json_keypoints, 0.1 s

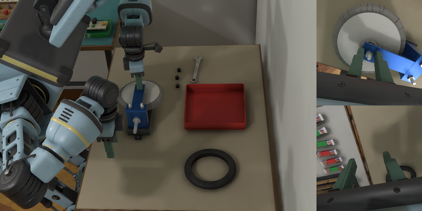R 357 -340 236, -1 0 -100, 0 100 0, 52. L 375 78 126, 0 0 -100, 17 -98 0, 22. Base. Camera 678 -1379 1322, -12 74 -66, 99 9 -9
{"right": {"points": [357.5, -340.0, 355.6, 356.9, -376.1, 235.6, 356.9, -303.8, 235.6]}, "left": {"points": [374.8, 78.6, 245.6, 378.7, 57.6, 125.7, 371.4, 98.7, 125.5]}, "base": [0.0, 0.0, 0.000]}

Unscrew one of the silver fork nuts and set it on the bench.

{"right": {"points": [357.6, -340.0, 355.8, 357.0, -376.1, 235.8, 357.0, -303.8, 235.8]}, "left": {"points": [375.1, 78.7, 244.6, 368.4, 58.3, 124.7, 381.6, 98.0, 124.5]}, "base": [0.1, 0.0, 0.000]}
